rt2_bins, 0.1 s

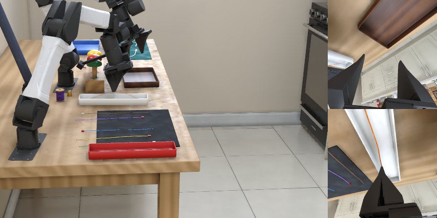R 272 92 57, 31 3 -95, -1 100 3, 0. L 334 302 128, 45 -3 -89, 66 69 31, 75. Camera 476 -1779 669, -1 94 -34, 100 2 2

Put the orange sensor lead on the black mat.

0 128 128 141 127 123 129 255 128 128 128 128 128 128 0
